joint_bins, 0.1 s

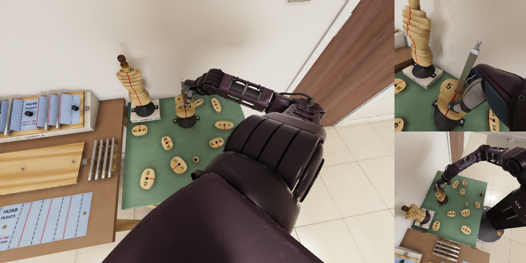R joints -19 57 10 115 40 -53 63, 430 -359 164, 23 35 -91, 84 -55 0, 31, tips 12 9 105, 13 68 105, 5 37 53, -9 36 47, -18 35 43. Torso joints 717. Base. Head -49 61. Camera 93 -53 680, 32 -37 -87, -76 -65 0

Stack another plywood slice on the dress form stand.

129 124 124 123 125 133 125 49 128 128 128 128 128 128 128 128 128 128 128 128 128 128 128 128 128 128 128 128 128
